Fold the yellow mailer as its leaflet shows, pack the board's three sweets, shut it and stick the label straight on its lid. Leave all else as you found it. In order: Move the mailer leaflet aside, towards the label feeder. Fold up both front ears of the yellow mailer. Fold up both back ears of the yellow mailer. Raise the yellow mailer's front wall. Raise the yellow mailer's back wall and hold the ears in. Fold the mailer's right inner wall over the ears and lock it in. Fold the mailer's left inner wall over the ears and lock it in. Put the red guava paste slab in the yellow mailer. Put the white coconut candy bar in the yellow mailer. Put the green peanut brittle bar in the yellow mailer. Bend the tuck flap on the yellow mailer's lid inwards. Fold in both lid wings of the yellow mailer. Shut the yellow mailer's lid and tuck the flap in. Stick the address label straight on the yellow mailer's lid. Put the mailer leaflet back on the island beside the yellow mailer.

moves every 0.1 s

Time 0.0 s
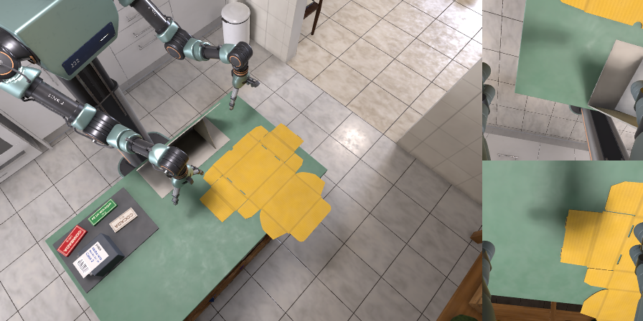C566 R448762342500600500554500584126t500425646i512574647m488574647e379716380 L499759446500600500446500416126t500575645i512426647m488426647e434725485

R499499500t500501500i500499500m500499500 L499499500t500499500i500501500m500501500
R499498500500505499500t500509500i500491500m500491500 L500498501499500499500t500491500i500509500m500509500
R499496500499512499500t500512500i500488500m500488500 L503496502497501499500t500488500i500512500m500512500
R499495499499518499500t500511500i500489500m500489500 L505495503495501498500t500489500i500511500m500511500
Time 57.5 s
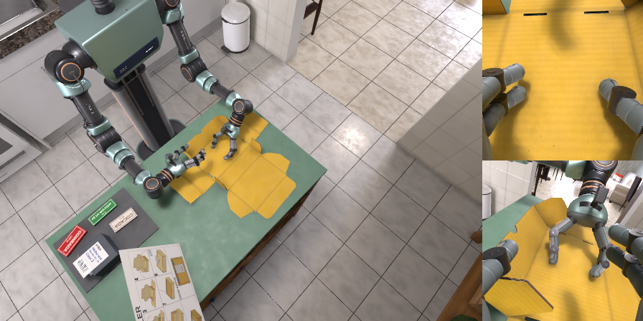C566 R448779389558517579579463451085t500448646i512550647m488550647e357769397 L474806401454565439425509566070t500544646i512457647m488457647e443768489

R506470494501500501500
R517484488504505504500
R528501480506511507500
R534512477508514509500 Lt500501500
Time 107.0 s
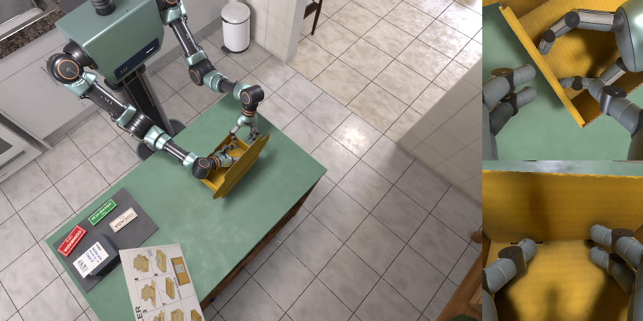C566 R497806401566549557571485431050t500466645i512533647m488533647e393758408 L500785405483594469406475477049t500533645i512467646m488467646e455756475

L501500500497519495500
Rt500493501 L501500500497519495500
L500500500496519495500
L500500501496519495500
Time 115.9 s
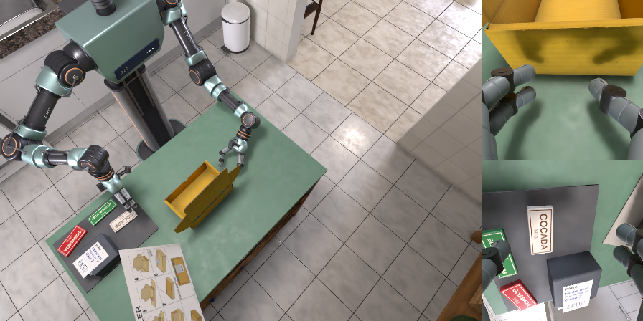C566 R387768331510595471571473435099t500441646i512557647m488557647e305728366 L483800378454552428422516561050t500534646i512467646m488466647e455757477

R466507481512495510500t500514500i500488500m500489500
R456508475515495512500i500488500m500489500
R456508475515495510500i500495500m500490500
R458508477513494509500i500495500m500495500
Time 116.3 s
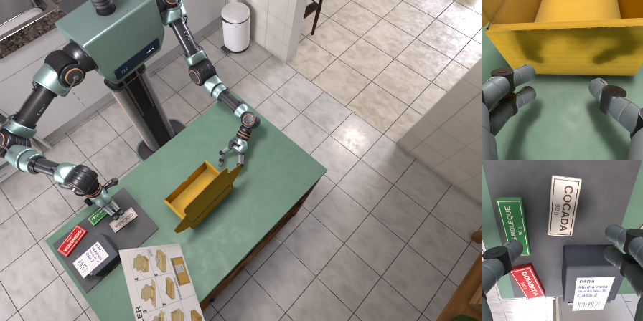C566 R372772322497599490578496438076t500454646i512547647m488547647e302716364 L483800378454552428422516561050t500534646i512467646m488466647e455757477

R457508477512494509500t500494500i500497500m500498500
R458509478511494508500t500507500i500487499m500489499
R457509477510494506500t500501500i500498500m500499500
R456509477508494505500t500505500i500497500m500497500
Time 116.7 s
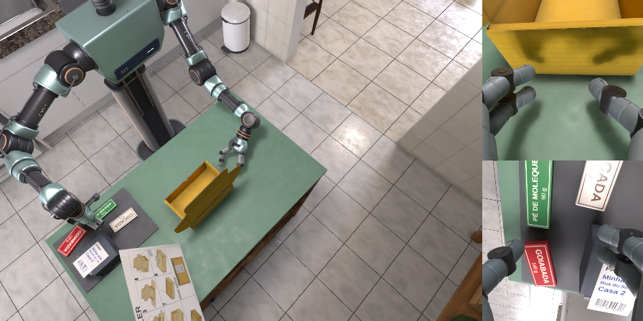C566 R355776312487599506583514445066t500456646i512539646m488540646e304719364 L483800378454552428422516561050t500534646i512467646m488466647e455757477

R456509477507495504500t500499499i500504500m500504500
R458509478506495503500i500503500
R457509478505494502500t500499500
R457508478503493501500
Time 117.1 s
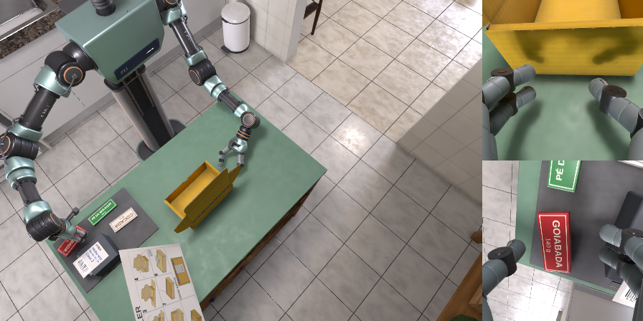C566 R337780302483597515586522453070t500455645i512543646m488543646e306722363 L483800378454552428422516561050t500534646i512467646m488466647e455757477

R459508479502494501500
R474504488501496501500
R490501497
hold
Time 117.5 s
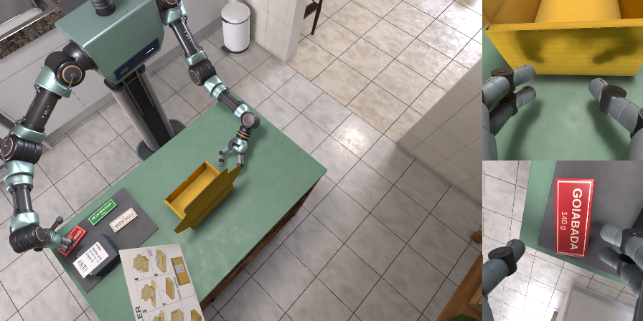C566 R326783296482597516588524459071t500455646i512543646m488543646e309723362 L483800377454552428422516561050t500534646i512467646m488466647e455757477

hold
R500498502
hold
R499504502500502498500
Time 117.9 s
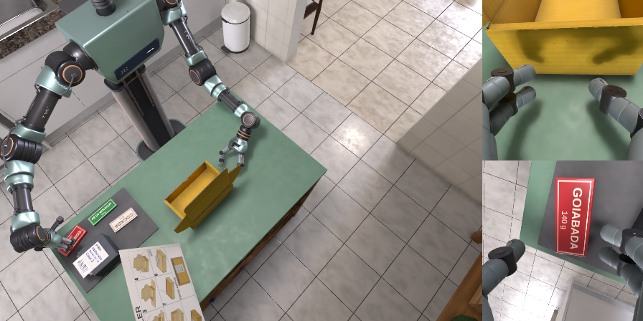C566 R326783296481597516588524459071t500455646i512543646m488543646e309723362 L483800378454552428422516561050t500534646i512467646m488466647e455757477

R498512503501504494500
R496519503502505492500
R495521504502506491500
R497526504499505490500
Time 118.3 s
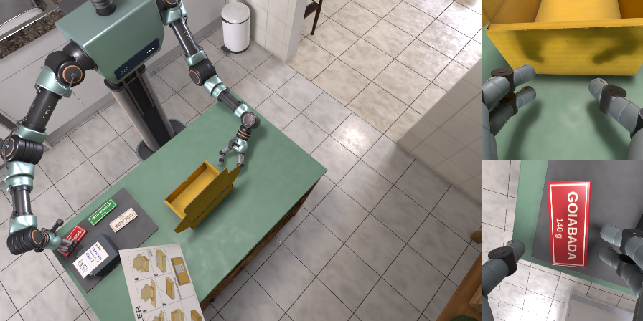C566 R325790297492598519587516454071t500455646i512543646m488543646e309725363 L483800378454552428422516561050t500534646i512467646m488466647e455757477

R498531503495502491500
R498530503494500492500
R499523503495500494500
R499515502496500496500
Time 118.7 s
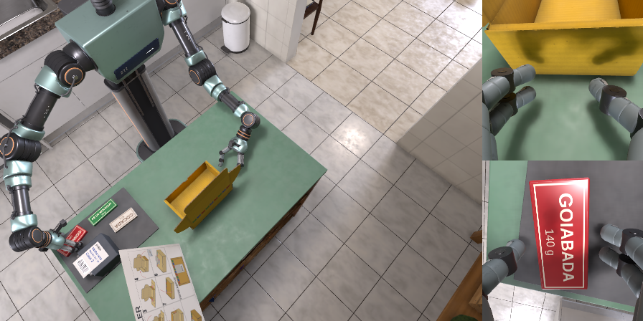C566 R324802297503599513587504451071t500455646i512543646m488543646e305726366 L483800378454552428422516561050t500534646i512467646m488466647e455757477

R500508501497500497500
R500503502
R500500502
hold
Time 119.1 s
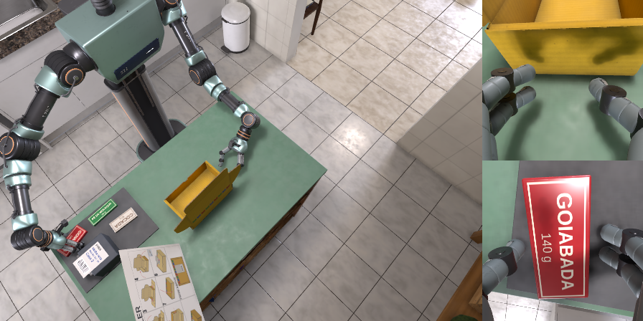C566 R325805297506599511587500451071t500455646i512543646m488543646e304726366 L483800378454552428422516561050t500534646i512467646m488466647e455757477

Rt500504500i500496500m500496500
Rt500512500i500488500m500488500
Ri500488500m500488500
Rt500511500i500489500m500489500
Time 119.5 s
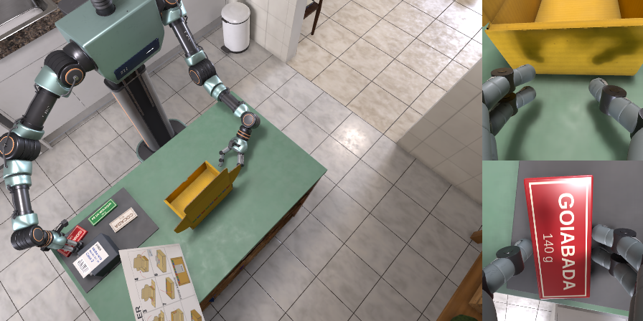C566 R325805297506599511587500451053t500464646i512534647m488534647e304726366 L483800378454552428422516561050t500534646i512467646m488466647e455757477

Rt500501499i500500499m500499500
Rt500504498i500498499m500499499
Rt500508498i500496499m500496499
hold
Rt500510498i500491499m500492499
hold
Rm500491499
Rm500492499
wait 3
R499497502
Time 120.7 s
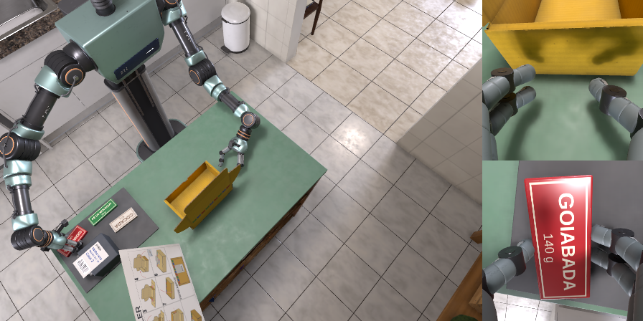C566 R325805297506599511587500451050t500466645i512533646m488533646e304726366 L483800378454552428422516561050t500534646i512467646m488466647e455757477

R500496503
hold
hold
hold
R500492502501500501500
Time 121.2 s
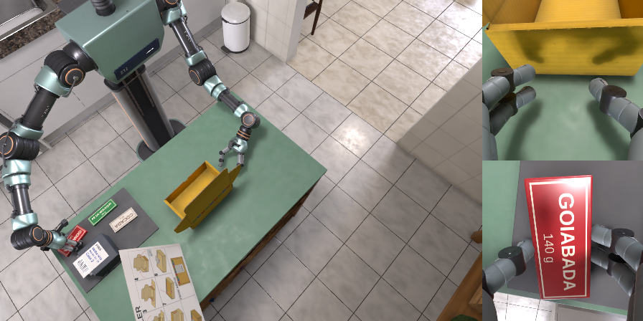C566 R325804297506599511587500451050t500466645i512533646m488533646e304725366 L483800378454552428422516561050t500534646i512467646m488466647e455757477

R500485502503500503500
R500471501505500507500
R501461501507500509500
R501453501508500510500
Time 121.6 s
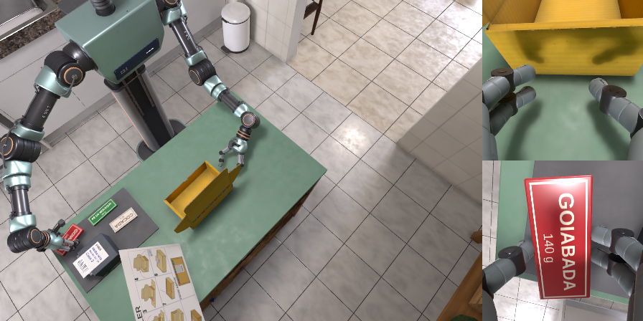C566 R325795297498598517587510452050t500466645i512533646m488533646e307724364 L483800378455552428422516561050t500534646i512467646m488466647e455757477

R504457503508500509500
R518468508504501505500
R535483515498502499500
R543491521495502495500
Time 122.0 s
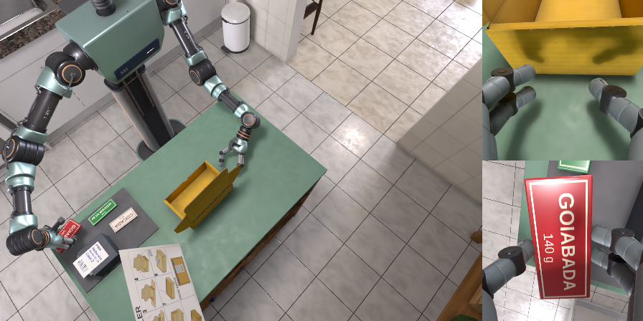C566 R332782299492597522585519451050t500466645i512533646m488533646e309723362 L483800377454552428422516561050t500534646i512467646m488466647e455757477

R545492522495502493500
R546493521495503493500
R546494520495503493500
R547494520495503493500
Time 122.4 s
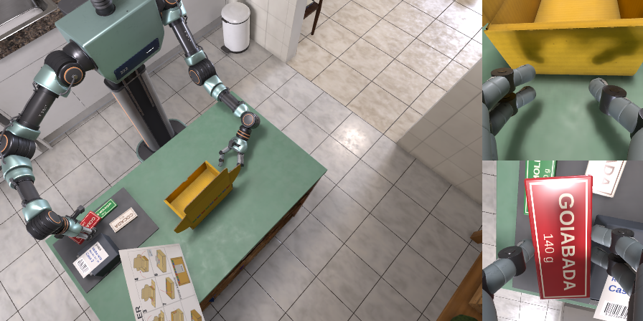C566 R351780307500599515585508447050t500466645i512533646m488533646e304720363 L483800378454552428422516561050t500534646i512467646m488466647e455757477

R546495519495502494500
R546495519495502494500
R546495520496502494500
R546496520497503495500
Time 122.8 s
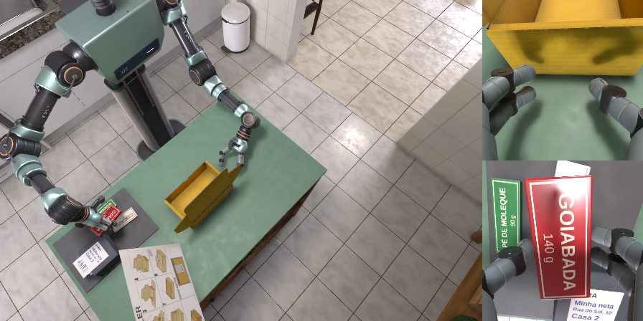C566 R370779314509599509583498445050t500466645i512533646m488533646e307726364 L483800378454552428422516561050t500534646i512467646m488466647e455757477

R546497519497503495500
R547498519497502495500
R545498519497502496500
R546499520497502497500
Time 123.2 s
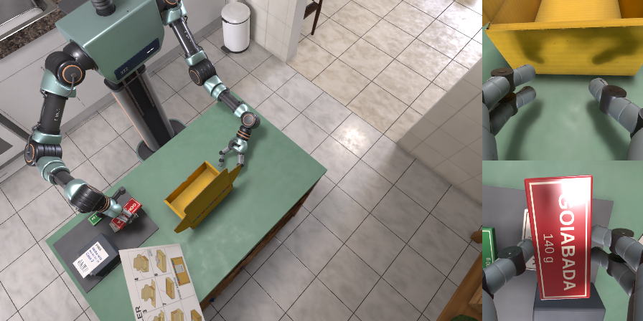C566 R389778321515599504581490442050t500466645i512533646m488533646e319741367 L483800377454552428422516561050t500534646i512467646m488466647e455757477

R546500519498502497500
R546501519498502497500
R546501519498503498500
R546501519498503498500
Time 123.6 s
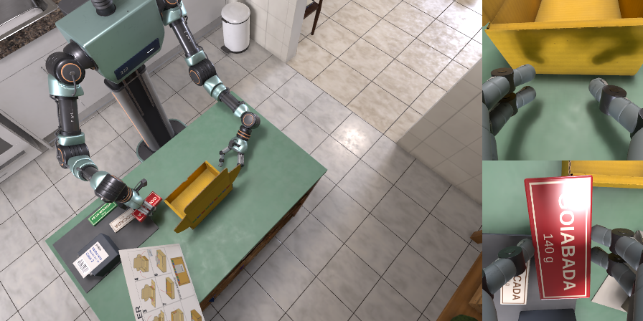C566 R408779328519598501578486440050t500466645i512533646m488533646e339754372 L483800378454552428422516561050t500534646i512467646m488466647e455757477

R546502519499502498500
R546503519499502499500
R546503519499502499500
R545503519500502499500
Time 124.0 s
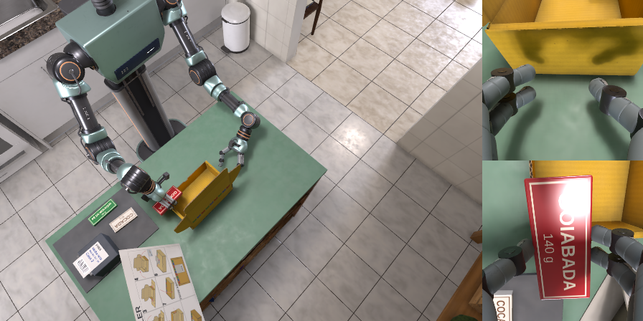C566 R427781335520598499576484437050t500466645i512533646m488533646e361760381 L483800378454552428422516561050t500534646i512467646m488466647e455757477

R546504519500502499500
R545504518499503499500
R542507517500502500500
R528523512503501503500
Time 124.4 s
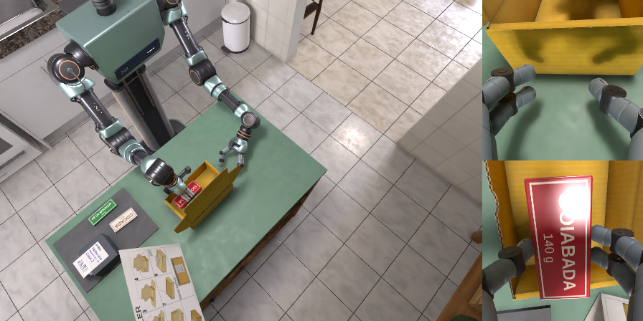C566 R446783342521598499574483435050t500466645i512533646m488533646e379760391 L483800378454552428422516561050t500534646i512467646m488466647e455757477

R511541505506501507500
R500545500506501507500
R498539499505500506500
R499526500504500504500
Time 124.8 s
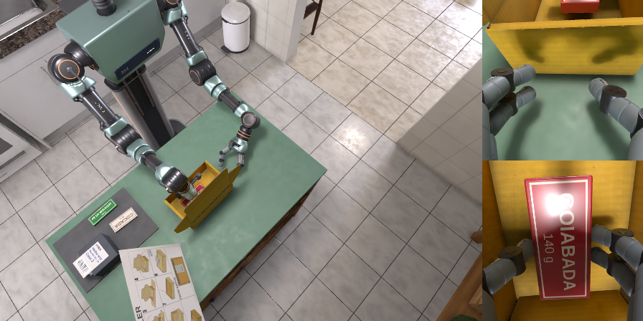C566 R449800343511599507575496434050t500466645i512533646m488533646e383758392 L483800378454552428422516561050t500534646i512467646m488466647e455757477

R500515501502500503500
R500508501501500502500
R499504501
hold
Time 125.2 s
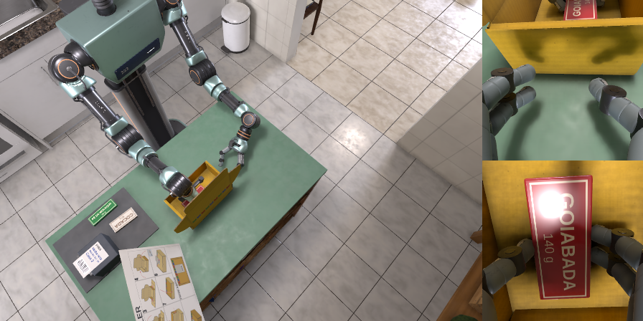C566 R449806343508599509575500434050t500466645i512533646m488533646e384757391 L483800378454552428422516561050t500534646i512467646m488466647e454757477

hold
hold
hold
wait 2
R499499500
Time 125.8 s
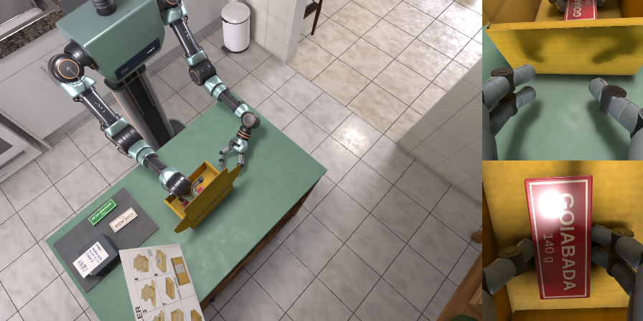C566 R449806343508599509575500434050t500466645i512533646m488533646e384757391 L483800378454552428422516561050t500534646i512467646m488466647e455757477

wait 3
Rt500505499i500496499m500496499
Rt500501500i500499500m500499500
Rt500499500i500502500m500502500
Rt500497500i500503500m500503500
Rt500496500i500504500m500504500
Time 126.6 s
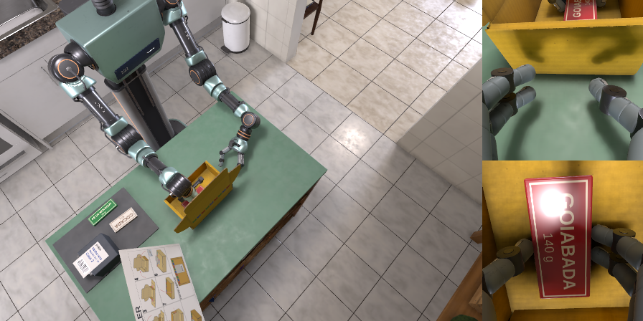C566 R449806343508599509575500434054t500464645i512535646m488535646e384757391 L483800378454552428422516561050t500534646i512467646m488466647e455757477

Rt500494500i500506500m500506500
hold
Ri500504500m500504500
hold
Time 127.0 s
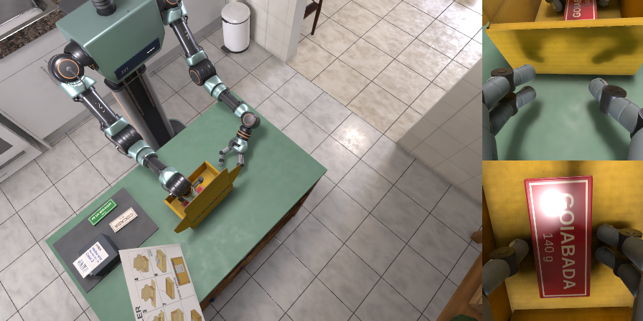C566 R449806343508599509575500434065t500458645i512540646m488540646e384757391 L483800378454552428422516561050t500534646i512467646m488466647e455757477

hold
R499495501
R499488501499500498500
R499476501497500496500
R498463502494500494500
